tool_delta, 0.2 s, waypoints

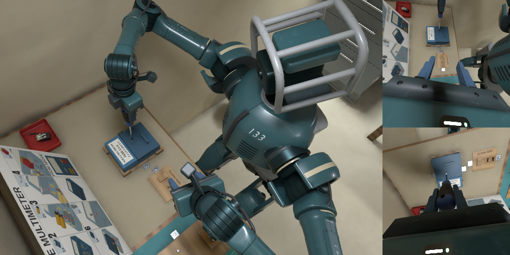R -123 749 496, 1 100 -1, 67 -1 -74, 33. L 47 674 261, -30 71 64, 91 0 42, 52. Base. Camera 970, 8 85 52, 100 -10 0

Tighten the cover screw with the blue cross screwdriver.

R501500508500501502467 L500500500499500500500 B499500500
